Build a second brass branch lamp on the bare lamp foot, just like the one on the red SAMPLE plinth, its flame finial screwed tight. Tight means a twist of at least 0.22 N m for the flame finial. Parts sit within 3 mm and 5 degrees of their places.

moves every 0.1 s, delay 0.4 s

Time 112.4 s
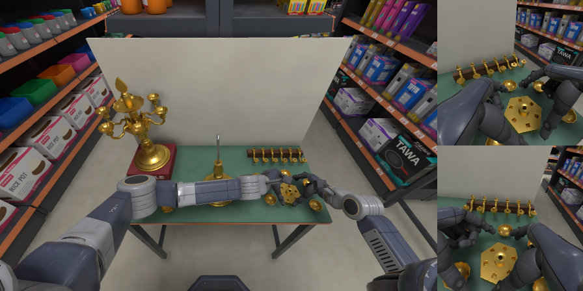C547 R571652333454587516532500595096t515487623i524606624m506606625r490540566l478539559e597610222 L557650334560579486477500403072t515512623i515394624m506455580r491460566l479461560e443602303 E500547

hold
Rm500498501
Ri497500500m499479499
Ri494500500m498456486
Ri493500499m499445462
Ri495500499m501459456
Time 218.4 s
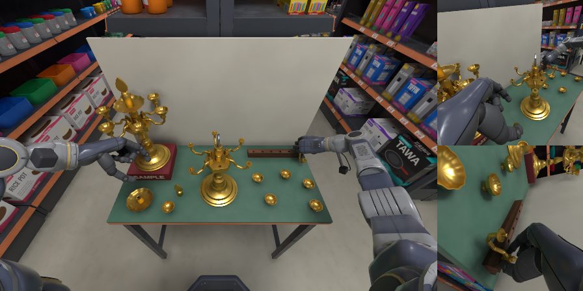C547 R592653386500579561400499501004t515532624i516558626m507544574r490541566l478539560e591595289 L443592319552585493459518411032t515486624i515421625m506457574r490460566l479461559e375592238 E500547

R499478496m500500497r500500497l501500497
R497471494m500500497
R493469492500499500500m500500497r500500497l500500498
R482468485499498500500
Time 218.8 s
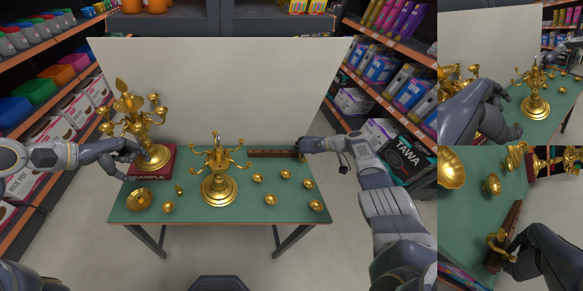C547 R592653386500579561400499502000t515535624i517557625m507544572r490541564l479539557e591594289 L443592319552585493459518411032t515486624i515421625m506457574r490460566l479461559e375592238 E500547

R470468477m500500497r500501497l500501498e513510474
R461468470499498500500
R456467467499497500500m500500497r500501498l500501498
R454466466498497500500
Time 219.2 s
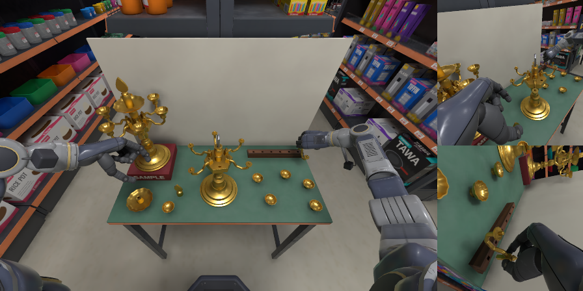C547 R591642384500579561400499501000t515536624i516557625m507544568r490540561l479539554e596595283 L443593319552585493459518411032t515486624i515421625m506457574r490460566l479461559e375592238 E500547

R453466466498497500500m500501498r500501498l500501499
R454466466e505501491
R454467466499497501500e505497495
R454467465498497501500
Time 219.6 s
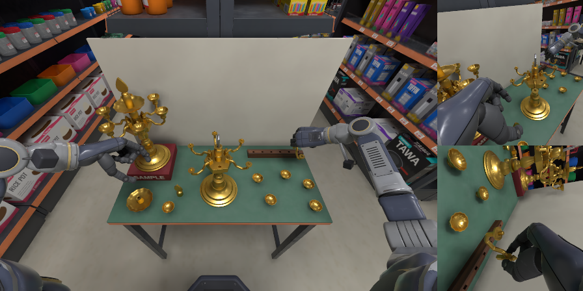C547 R575629373499580560400500498000t515536623i516557625m507544565r490541558l479540552e601601271 L443593319552585493459518411032t515486624i515421625m506457574r490460566l479461559e376592238 E500547

R454467465498497500500
R454468465498497500500
R453469466498497500500e501487518
R452473467e499485522
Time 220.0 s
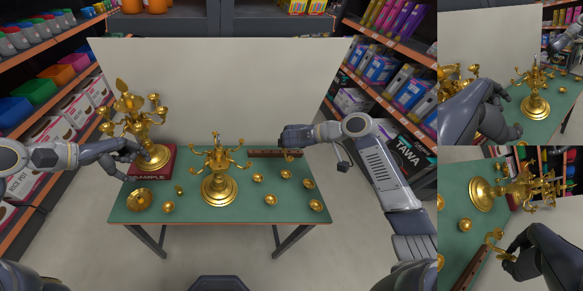C547 R555614358497581558400500495000t515536623i516557625m507545564r490542556l478541551e602602266 L443593319552585493459518411032t515486624i515421625m506457574r490460566l479461559e376592238 E500547

R451479469499498500500e494486526
R452490474e489489527
R454500480498499501500e485494526
R457510488498501501500e480499524
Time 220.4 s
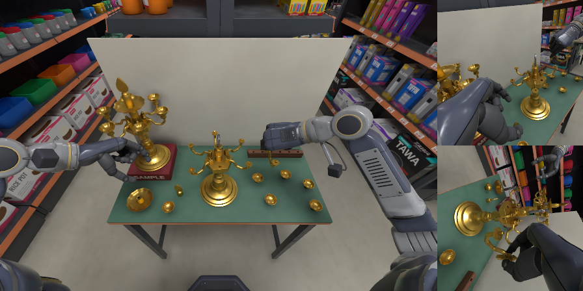C547 R534600343495583556400500491000t515536624i516557625m507545564r490542556l478541551e603598271 L443593319552585493459518411032t515486624i515421625m506457574r490460566l479461559e376592238 E500547

R460516495499502500500e478502521
R468518502500502500500
R477516506500503500500
R488509504
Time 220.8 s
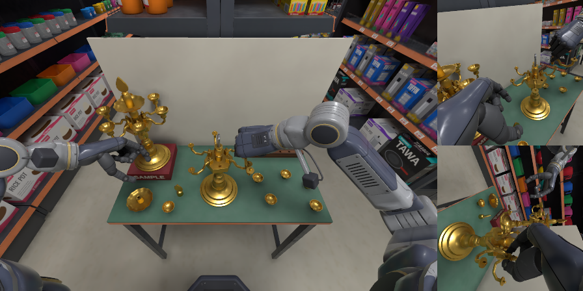C547 R512595332494584554401500489000t515536624i516557625m507545564r490542556l478541551e599593283 L443593319552585493459518411032t515486624i515421625m506457574r490460566l479461559e376592238 E500547

hold
hold
hold
hold
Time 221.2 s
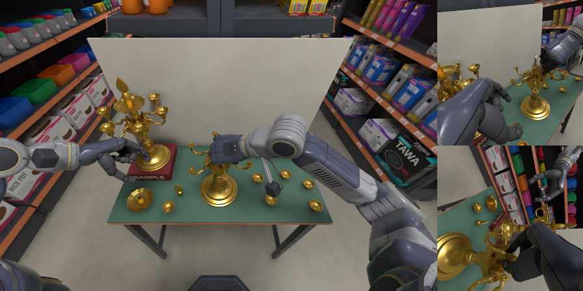C547 R498603333497585553400501493000t515536624i516557625m507545564r490542556l478541551e590594290 L443593319552585493459518411032t515486624i515421625m506457574r490460566l479461559e376592238 E500547

hold
R501500500
R502500500
hold
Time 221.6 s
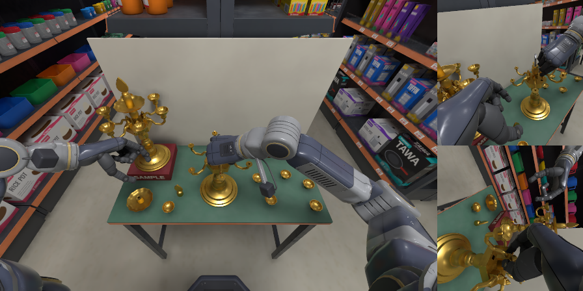C547 R497604333497585553400500493000t515536624i516557625m507545564r490542556l478541551e589594291 L443593319552585493459518411032t515486624i515421625m506457574r490460566l479461559e376592238 E500547

hold
hold
R501499499500499500500
R501499499500498500500
